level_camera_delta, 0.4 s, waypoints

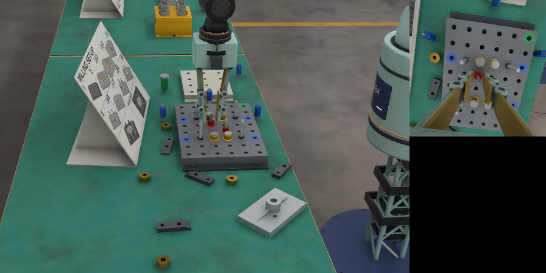R 49 841 1578, 0 100 0, 99 0 11, 29. Camera 904, 2 50 86, 100 -3 0

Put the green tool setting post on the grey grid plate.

R487433525500501499520
